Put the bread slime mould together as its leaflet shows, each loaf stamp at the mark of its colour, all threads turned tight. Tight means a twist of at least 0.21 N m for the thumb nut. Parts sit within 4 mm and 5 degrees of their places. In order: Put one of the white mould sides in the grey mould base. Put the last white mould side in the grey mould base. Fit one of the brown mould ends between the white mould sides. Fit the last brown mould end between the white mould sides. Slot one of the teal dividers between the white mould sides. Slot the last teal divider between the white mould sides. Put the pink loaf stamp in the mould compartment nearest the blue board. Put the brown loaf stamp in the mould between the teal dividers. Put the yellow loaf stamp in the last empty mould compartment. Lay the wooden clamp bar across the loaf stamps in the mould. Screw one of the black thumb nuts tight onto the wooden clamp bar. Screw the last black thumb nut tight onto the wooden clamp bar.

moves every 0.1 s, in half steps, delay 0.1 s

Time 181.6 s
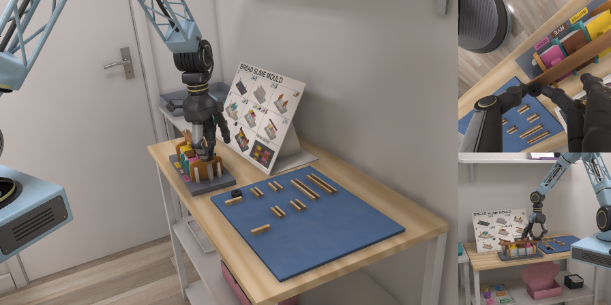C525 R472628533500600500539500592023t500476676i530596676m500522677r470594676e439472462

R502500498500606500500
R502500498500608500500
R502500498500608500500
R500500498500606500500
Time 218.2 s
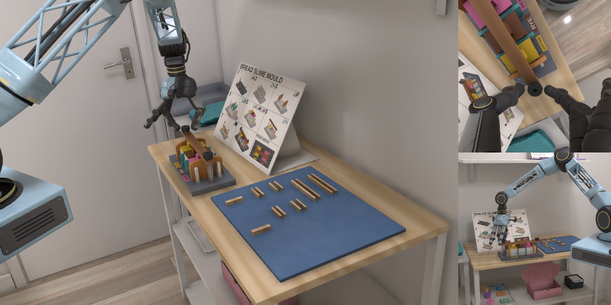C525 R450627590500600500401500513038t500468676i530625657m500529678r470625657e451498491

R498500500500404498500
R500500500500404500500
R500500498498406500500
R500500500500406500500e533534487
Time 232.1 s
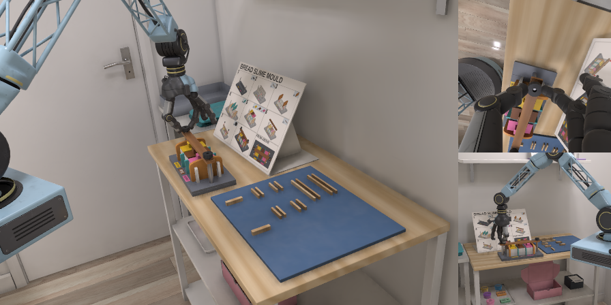C525 R450628590500600500588500547023t500476676i530595676m500522677r470597675e423484504

R502500498500604500500
R502500498500606500500
R500500496498606500500e459496520
R500500498498604500500
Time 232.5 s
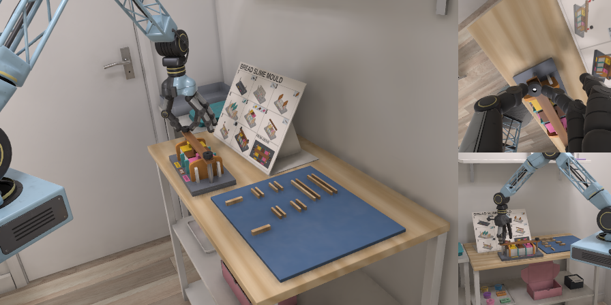C525 R450628590500600500597500475023t500476676i530595676m500522677r470595676e414483509

R500500498498604500500
R500500498500604500500
R498500498500606500500
R498500498500606500500
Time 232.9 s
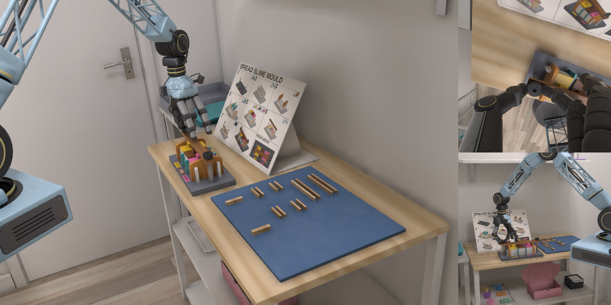C525 R450628590499600500554500416023t500476676i530595676m500522677r470595676e406483513

R498500498498604500500e457506522
R498500498498604500500
R498500500498590500500
R498500500500552500500
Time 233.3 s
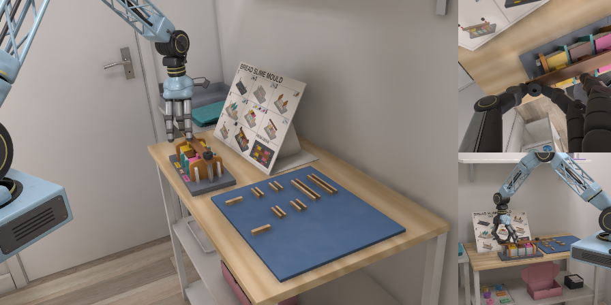C525 R450628590499600500482500402023t500476676i530595676m500522677r470595676e397484518

hold
hold
Rt500514495m500480493
Rt500506498m500492497
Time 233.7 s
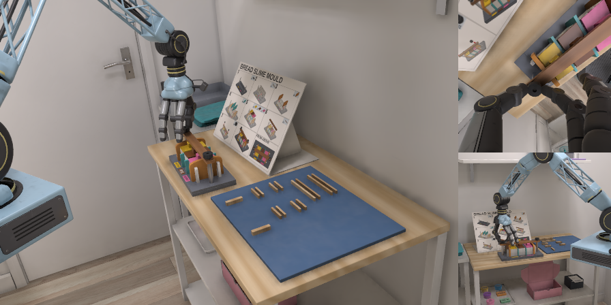C525 R450628590500600500460500408023t500476676i530595676m500522677r470595676e394485519

R498498500500496500500t500499500m500500501e486504505
R498498500500488500500m500501500e484504507
R498498500500456500500t500499500
R500498498500420500500m500500499
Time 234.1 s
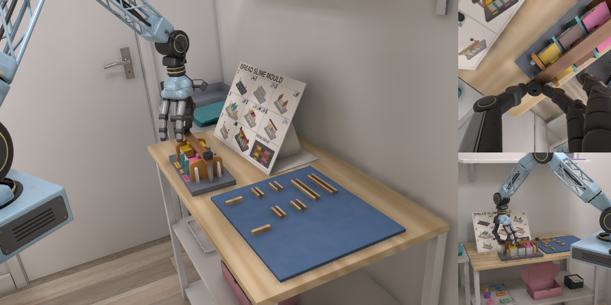C525 R450627590500600500463500407027t500474676i530595676m500524678r470595676e392485520

R502500496500398498500t500498500m500502500
R500500498500392498500t500495500i500507497m500505500r500507497
R500500500500392500500t500494500i500517491r500518490
R502498500500394500500t500496500i500519489r500520488e551494474
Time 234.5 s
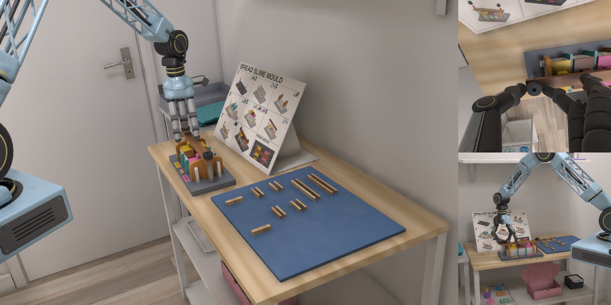C525 R450627589500600500527500404031t500472676i530596676m500526678r470596675e398484517

R502498498500394500500i500516489r500518488
R500498498500394500500i500513490r500513491
R500500500500394500500i500510492r500509493
R502500500500396500500i500507494
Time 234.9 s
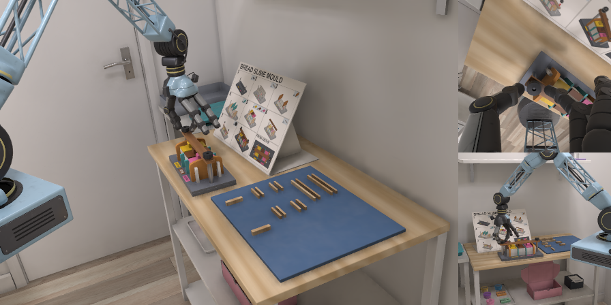C525 R450627589501600500586499449038t500468676i530617663m500529678r470619661e407483512

R502500500500396500500
R502500500500394502500r500501499
R500500500500394502500i500501499r500501499
R502500500500394500500e549508474
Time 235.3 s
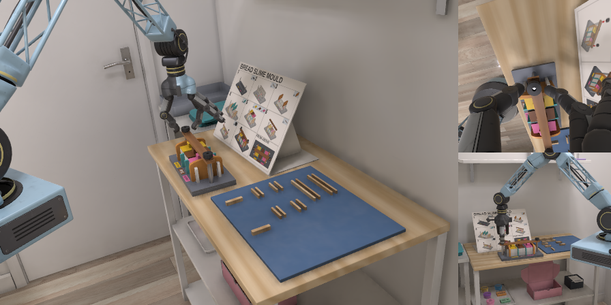C525 R450627589500600500598500521038t500468676i530624657m500529678r470624658e416483508

R500498500500396500500
R500500500500398500500
R500500500500398500500
R500500500500398500500
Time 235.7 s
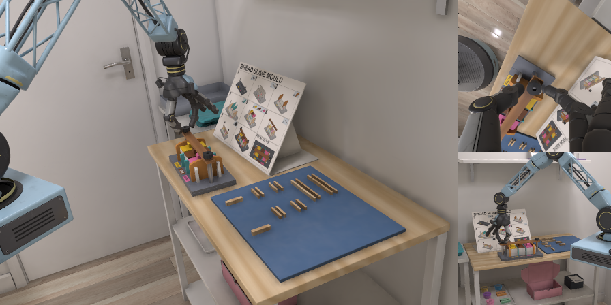C525 R450627590500600500557500582038t500468676i530624657m500529678r470625657e425485503

R502500500500400500500
R502500500500400500500e547518478
R500500502500400500500
R500500502500400500500
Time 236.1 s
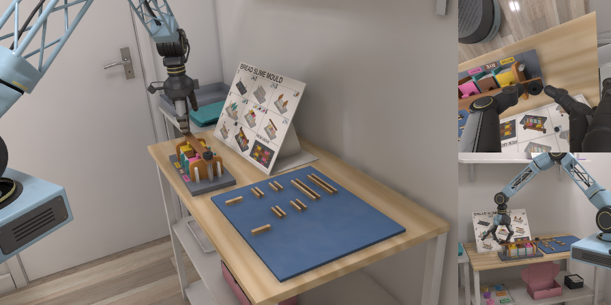C525 R450627590500600500489500599038t500468676i530624657m500529678r470625657e434488499

R498500500500400500500
R498500500500400500500
R500500500498400500500e545528480
R500500500498400500500
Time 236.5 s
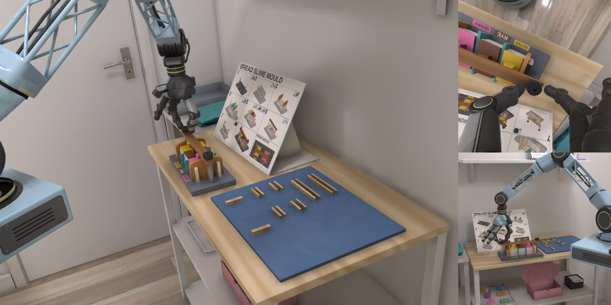C525 R450627590500600500420500561038t500468676i530624657m500529678r470625657e444493494

R500502500500400500500
R498500500500402500500
R498500498500404500500
R500500500500404500500e539530482
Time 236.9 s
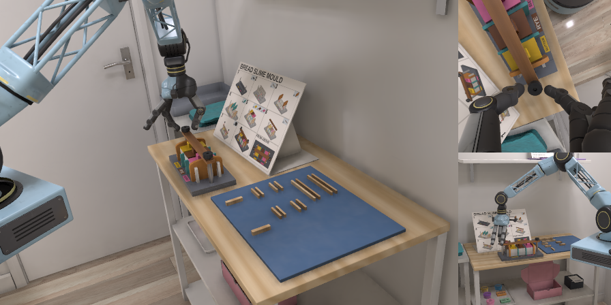C525 R450627590500600500400500503038t500468676i530624657m500529678r470625657e450497491

R500500498500404500500
R500500498500404500500
R500502500500406500500
R500502500500410500500e537540486
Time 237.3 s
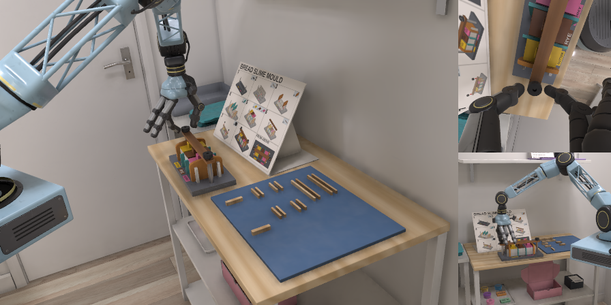C525 R450627589500600500427500432038t500468676i530624657m500529678r470625657e459505487

R500500500500416500500e539544482
R500500498500442500500
hold
hold
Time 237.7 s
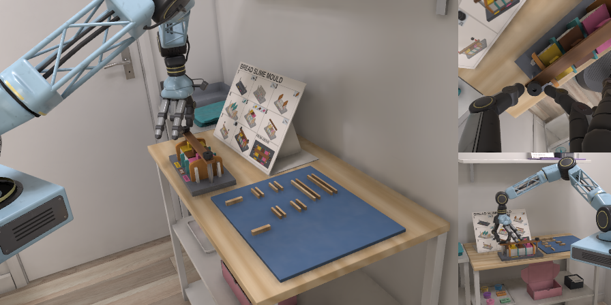C525 R450627589499600500466499406038t500468676i530624657m500529678r470625657e464511485

hold
Rt500502500m500499500
Rt500505500m500496500
Rt500506500m500495500
R500500500500502500500t500506500m500495500
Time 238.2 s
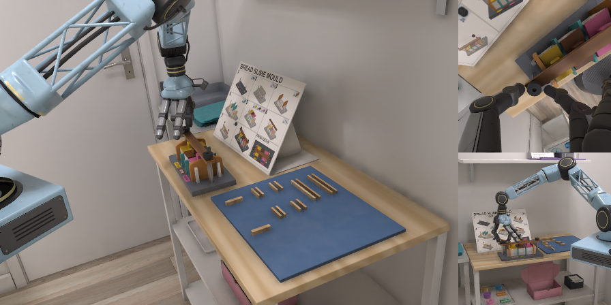C525 R450627589500600500468500405036t500469676i530624657m500528678r470625657e464511485

R500500500500504500500t500506500m500495500
R498500500500512500500t500501500m500495500
R498500500500540500500t500501500m500499500e490488504
R500500500500572500500t500507498i500497503m500491497r500497502
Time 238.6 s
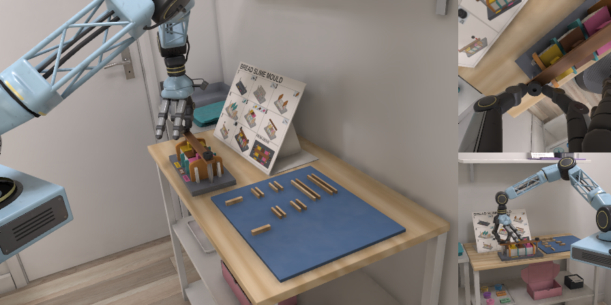C525 R450627590500600500464500407026t500474676i530624657m500524678r470625657e464511485

R500500500500590500500t500514495i500494505m500482493r500493506
R500500500500594500500t500518493i500493506m500476490r500493506e471470513
R500498500500596500500i500492506r500492506
R502498500500596500500i500492506m500476490r500492506
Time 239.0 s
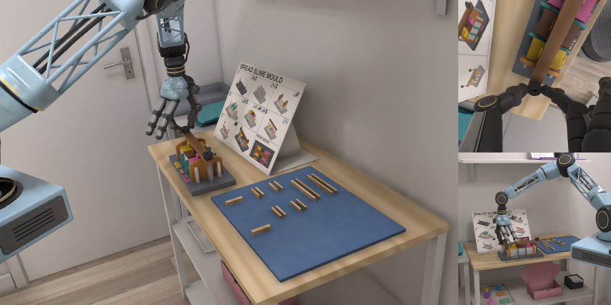C525 R449628590500600500419500441023t500475676i530620661m500522678r470619662e459505487

R500498500500596500500i500492506r500492506e469470515
R500498500500596500500i500492505r500492505
R500498500500596500500i500492505r500492505
R500498500500596500500i500492505r500492505
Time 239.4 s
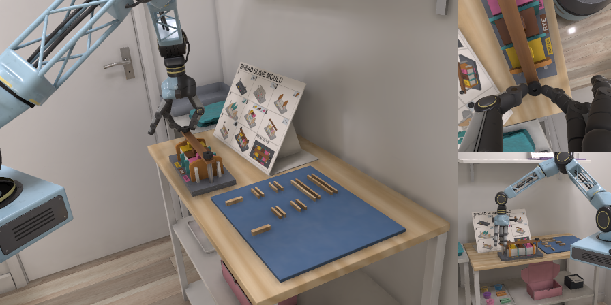C525 R450628590500600500400500505023t500476676i530610668m500522678r470610669e453499490

R502498500500598500500i500492505r500492505
R502498500500600500500i500492504e463476514
R502498500500600500500
R502498500500600500500i500496502r500499500
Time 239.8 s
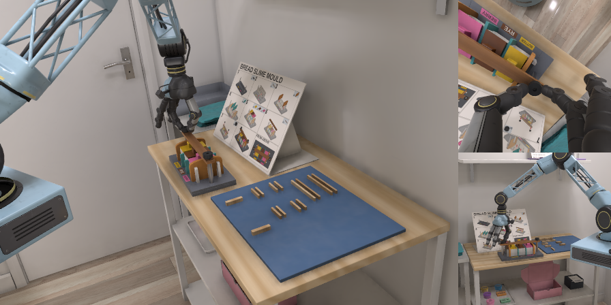C525 R450628590500600500427500568023t500476676i530600674m500522678r470600674e445494494

R502498500500600500500i500496501
R502498500500600500500
R500498500500600500500i500498501r500497501
R500498500500602498500e461482518
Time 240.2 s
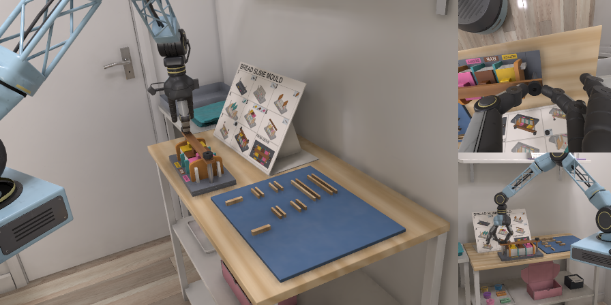C525 R450628590499600500489500599023t500476676i530594676m500522678r470599675e436489498

R500498500500602498500
R502500500500604500500r500498501
R502498500500604500500
R502498498500606500500
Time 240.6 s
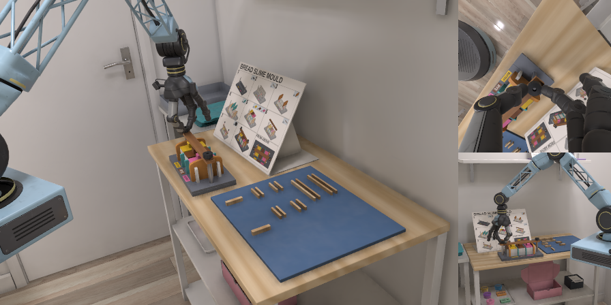C525 R450628589500600500558500581023t500476676i530594676m500522678r470596676e428486502

R500498498500606500500
R500500498500606500500
R500500500500604500500
R500498498500604500500
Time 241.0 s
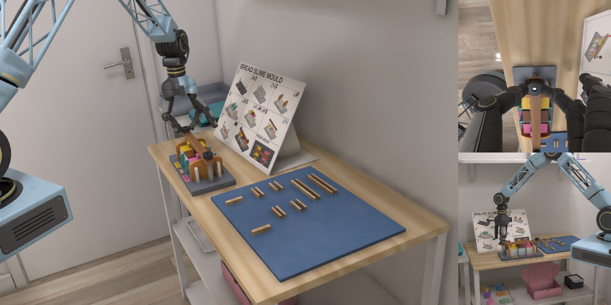C525 R450628589500600500598500519023t500476676i530594676m500522677r470595676e419484506

R500498498500606500500e459496518
R500500500500606500500
R500500500500604500500
R500500500500604500500
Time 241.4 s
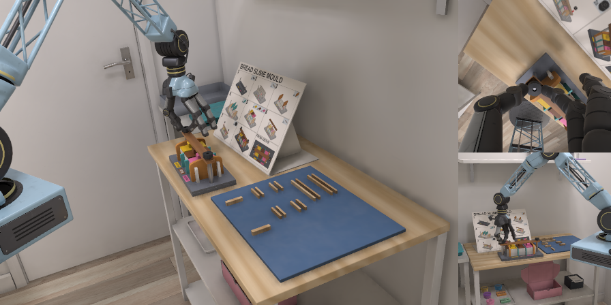C525 R450628589500600500580501440023t500476676i530594676m500522677r470595676e408483512

R500500500498606500500
R500500500498606500500e459504522
R500500500500604500500
R500500498500604500500
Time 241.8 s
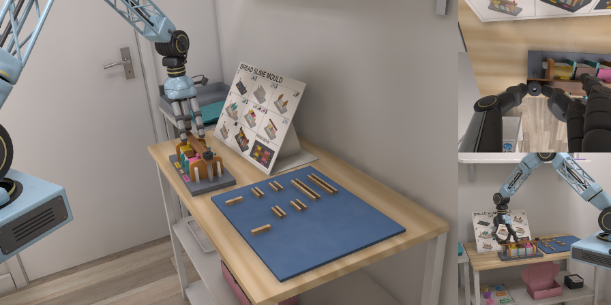C525 R450628590500600500526500404023t500476676i530594677m500522677r470595676e401484516

R500500500500596500500
R500500500498560500500
hold
hold
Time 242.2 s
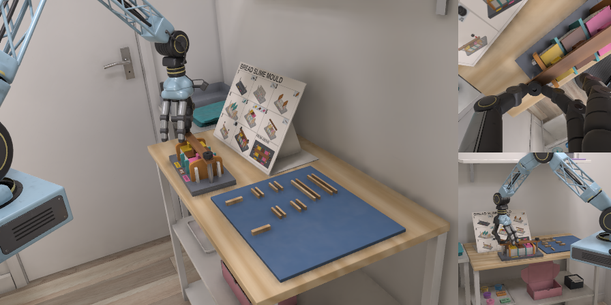C525 R450628590499600500464500407023t500476676i530594677m500522677r470595676e394485520

hold
Rt500512496m500483494
R500498498t500503499m500495499
R500496498500498500500t500499500m500501500
R500498498500490500500
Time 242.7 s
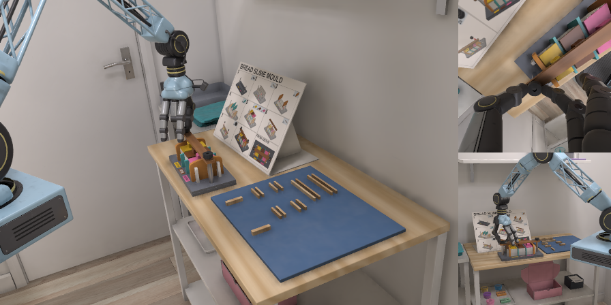C525 R450628590500600500464499407024t500475676i530594677m500522678r470595676e394485520

R500498500500458500500
R500498498500420500500t500500499m500501500
R500498498502400500500t500497500m500503500
R500500498502396500500t500495500i500511494m500506500r500511494e547492474
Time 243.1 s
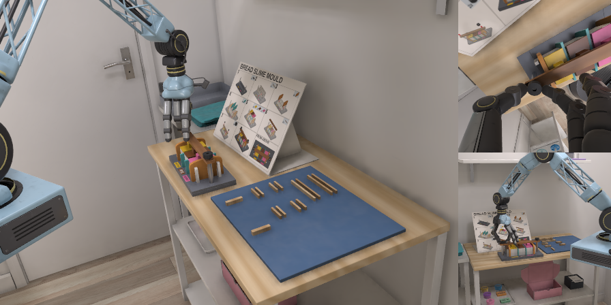C525 R450627589500600499492499400028t500473676i530594677m500524678r470595676e397484518

R500500500500396500500t500495500i500517491m500505500r500519490
R500498500500396500500t500497500i500517490m500503500r500520488
R500498500500398500500i500516489r500515489
R500500498500398500500i500514489r500506495e547498476
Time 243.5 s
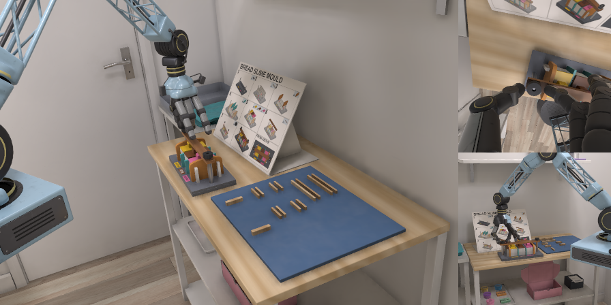C525 R450627589500600499561500421038t500468676i530609669m500529678r470613667e405483513

R502500500500396500500r500506495
R502500500500396500500i500507495
R502500500500398500500
R500500500500398500500r500506495
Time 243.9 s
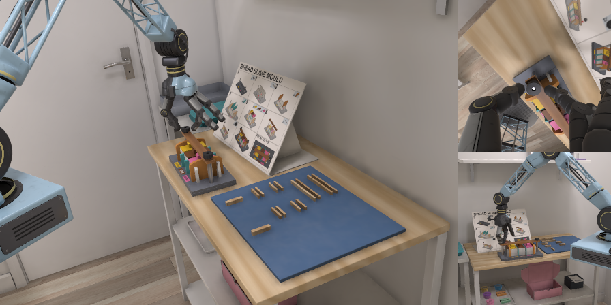C525 R450627589501600500599499483038t500468676i530623658m500529678r470616665e414483509

R502500500500398502500
R500498500500398502500
R500500500500396500500r500505496e549512474
R500502500500404500500r500505496
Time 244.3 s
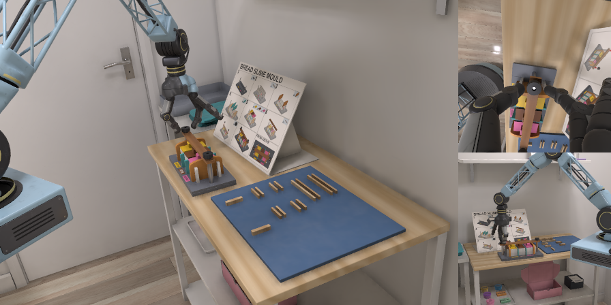C525 R450627589500600500585500553038t500468676i530625657m500529678r470619662e422484504

R502508500500438500500r500505496
R502510500r500503497
R498510500
R500506500
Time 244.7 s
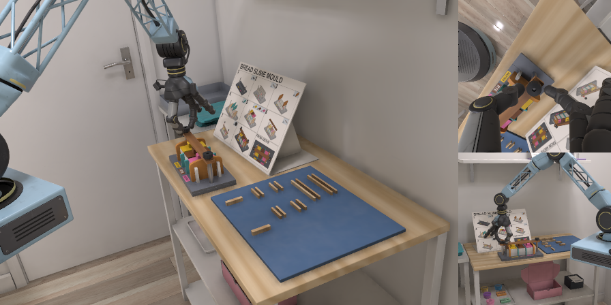C525 R450629590501600500552500586038t500468676i530625657m500529678r470624658e429487502

hold
R500500500500500500500
R500500500
hold
Rt500502500m500498500
Rt500505500m500495500
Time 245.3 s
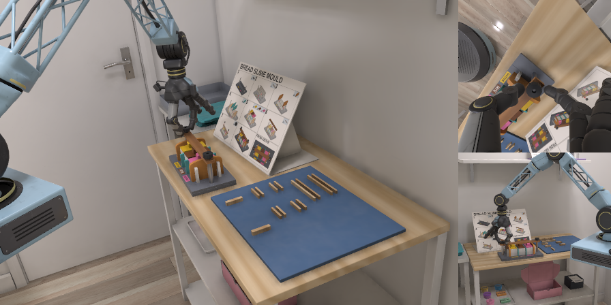C525 R450629590500600500552500585038t500468676i530625657m500529678r470625657e429487502

hold
R500500500500502500500t500505500m500495500
Rt500505500m500495500
Rt500499500m500495500
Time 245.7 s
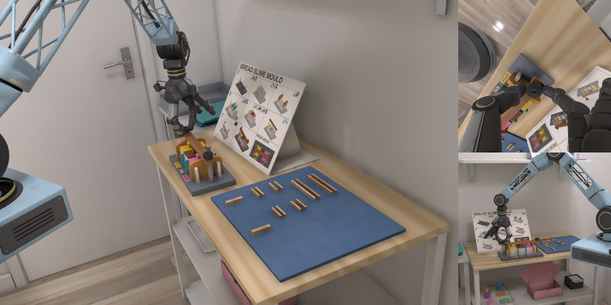C525 R450629590500600500553500585029t500473676i530625657m500524678r470625657e429487502

R500500500500502500500t500505498m500493497r500499501
R500500500500504500500t500515494i500496503m500478491r500494505
R500500498500510500500t500525490i500493506m500466484r500493506
R498500498500536500500t500527489i500493506m500464482r500492506
R498498500500564502500t500521492i500492506m500470487r500492506
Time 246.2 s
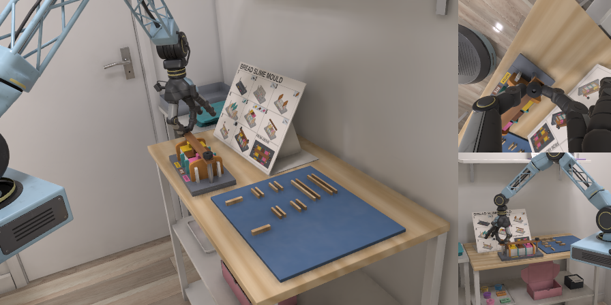C525 R450630589501600500558500582023t500475675i530620661m500521677r470619662e427486503

R498498500500580500500t500515495i500492506m500478491r500492506
R500498500500584500500t500517494i500492506m500474489r500492505
R500498500500584500500t500520492i500492505m500470486r500492505
R500500502500582500500t500523491i500492505m500467484r500492505
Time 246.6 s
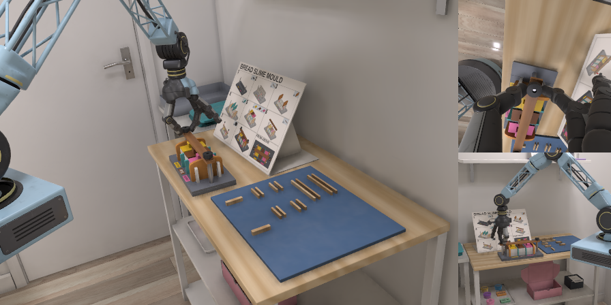C525 R450630589500600500589500546023t500475675i530612667m500521677r470611668e422485506

R500498502500570500500t500526489i500494504m500464482r500492505
R498498502500554500500i500493504r500492505e482496507
R500498500500538500500i500496502r500493503
R500498500500530500500t500525489i500498501r500496502
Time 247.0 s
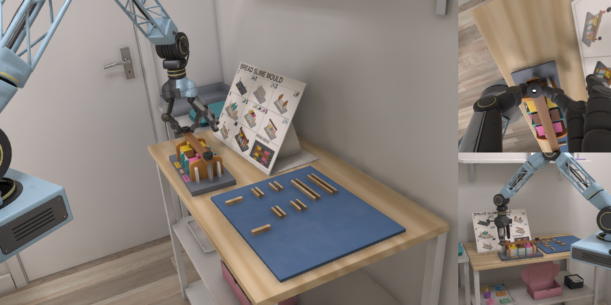C525 R450630589500600500600500499022t500476675i530603673m500521677r470601674e416484508

R500498500500524500500i500498501r500497501
R500500500500518500500
R500500498500514500500
R500500498500514500500
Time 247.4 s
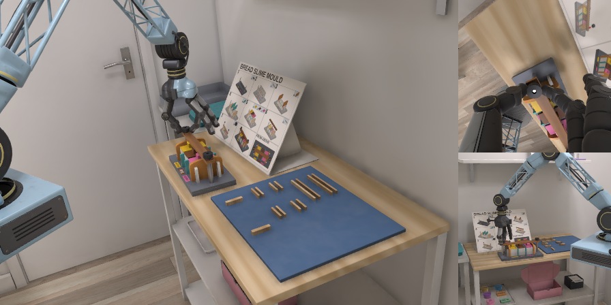C525 R450629590500600500599500483023t500475675i530600675m500522677r470596676e415484509

hold
hold
R500498496t500519493i500499500m500471487r500499500
Rt500507498m500490497
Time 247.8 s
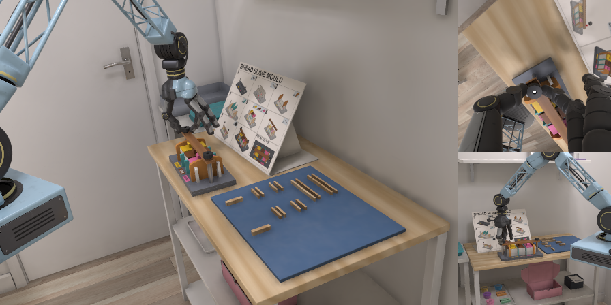C525 R450629590501600500598499479024t500475675i530598675m500522678r470595676e414484510

Rt500499500i500501500m500501500r500501500
Rr500501500
Rt500499500
Rm500500499
Rt500498500i500499500m500502500
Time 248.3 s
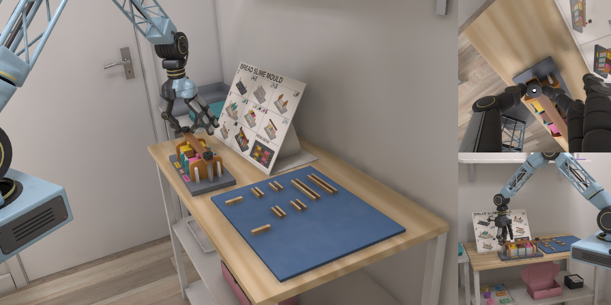C525 R450629589500600500597500477028t500473676i530600675m500524678r470596676e414484509

Rt500493500i500508495m500508500r500509495
Rt500491499i500516489m500509500r500517491
R500490500t500497500i500518488m500503500r500517490
R500472500t500497500i500514490m500502500r500516489
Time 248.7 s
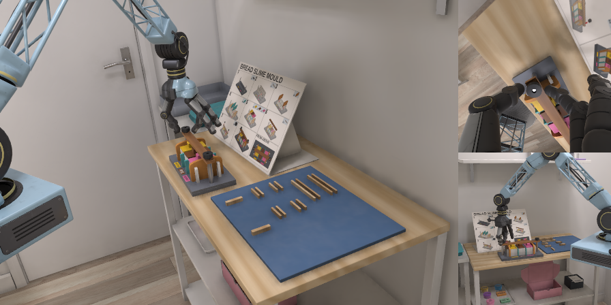C525 R450629589500600500597500477042t500466676i530610668m500531678r470608670e414484509

R498450498t500495500i500510492m500504500r500511491
R496430496t500492500i500506495m500508500r500510492
R492422490504502500500t500489500i500504496m500511500
R489424484510506496500t500489500i500503498m500511500
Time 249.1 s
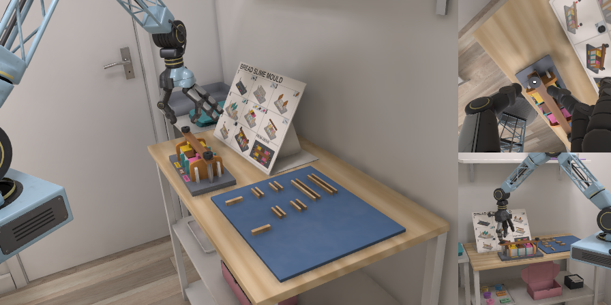C525 R449618589500600500597500477052t500461676i530622659m500536678r470623659e411479506

R485434475518510495500t500493500r500501499
R481440471526512491500t500496500
R479446467530514491500
R477450465530514491500
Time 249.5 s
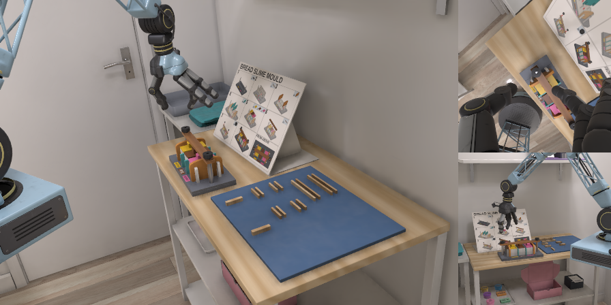C525 R446605584506599515595499470069t500453676i530625657m500545678r470624657e404467493

R479460469526512491500
R485472477518508493500
R491482486512504497500
hold
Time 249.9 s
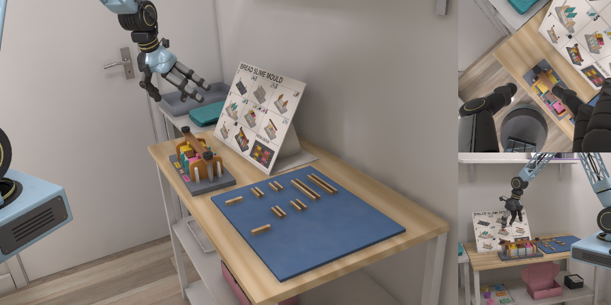C525 R443597579513594530593499463070t500453676i530625657m500545678r470624657e396458479

R500498498
hold
hold
hold
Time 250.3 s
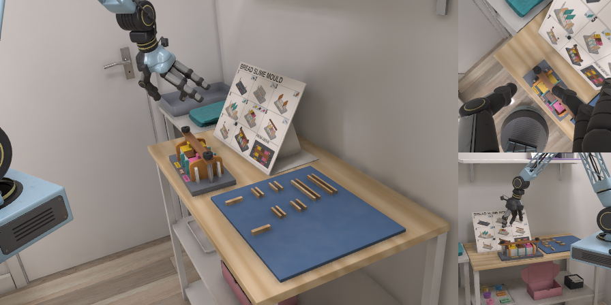C525 R443597579513594532593500463070t500453676i530625657m500545678r470624657e395457477

hold
hold
hold
hold
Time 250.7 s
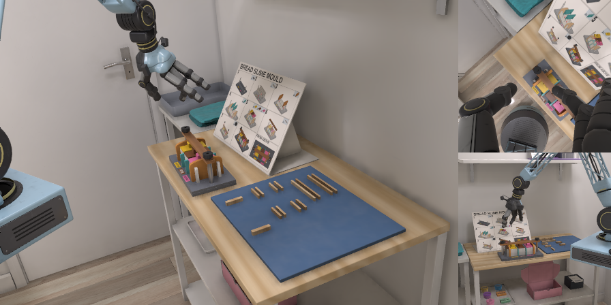C525 R443597579513594532593500463070t500453676i530625657m500545678r470624657e395457477

hold
hold
hold
hold
